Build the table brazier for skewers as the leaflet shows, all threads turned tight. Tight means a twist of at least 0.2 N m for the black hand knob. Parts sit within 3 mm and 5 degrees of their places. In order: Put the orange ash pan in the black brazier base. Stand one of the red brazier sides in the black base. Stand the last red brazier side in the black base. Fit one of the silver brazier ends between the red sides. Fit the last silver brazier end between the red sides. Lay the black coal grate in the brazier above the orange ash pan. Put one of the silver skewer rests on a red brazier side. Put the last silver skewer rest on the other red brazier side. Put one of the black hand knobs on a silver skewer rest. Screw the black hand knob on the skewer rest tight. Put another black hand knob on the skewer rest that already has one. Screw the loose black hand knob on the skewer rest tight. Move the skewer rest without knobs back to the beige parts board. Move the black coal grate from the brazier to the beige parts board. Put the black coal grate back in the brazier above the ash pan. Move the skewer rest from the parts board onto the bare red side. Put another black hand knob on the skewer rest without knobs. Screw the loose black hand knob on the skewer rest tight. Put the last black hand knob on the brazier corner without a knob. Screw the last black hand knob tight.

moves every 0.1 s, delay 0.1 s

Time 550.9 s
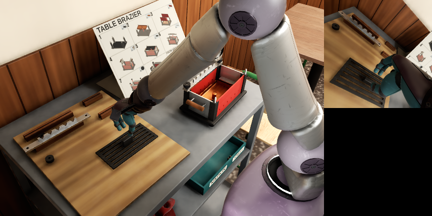C540 R470669415501600500429500571027t515526624i524568626m506568625r490540566l479539560e534549360

R504527497499499501500
R503527498
R502520499
hold
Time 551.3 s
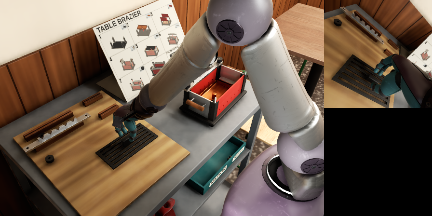C540 R471676414500600500428500570027t515526624i524568626m506568625r490540566l479539560e527553361

hold
hold
hold
hold
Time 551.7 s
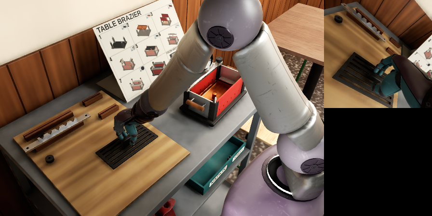C540 R471678414500600499428500570027t515526624i524568626m506568625r490540566l479539560e526554360

Rt501513500i498494500m497493501
hold
Ri498494500m498493501
Rt500506500i499493500m500493499
Rt500508499i500493500
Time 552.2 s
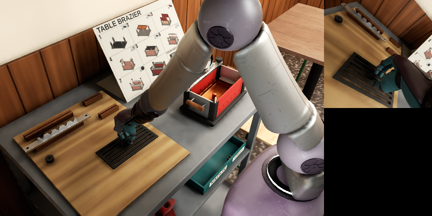C540 R471678414500600499428500570010t516536625i521562626m504561626r490540566l479539560e526554360

Rt500512498i500493500m501491498
Rt500515496i500493499m501490497
Rt500517494i499490497m501489496
Rt499515495i499490497m500488495
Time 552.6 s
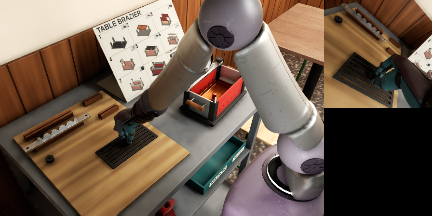C540 R471678414500600499428500570007t516537626i522559627m504558627r490540566l479539560e526554360

Rt498513495m500486493
hold
hold
R502488500
R502474500
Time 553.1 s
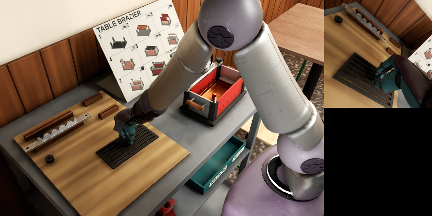C540 R471678414500600499428500570007t515535626i521557627m503556626r490540566l479539560e527553361

R502453501
R505437503
R512427508
R522427514501499500500
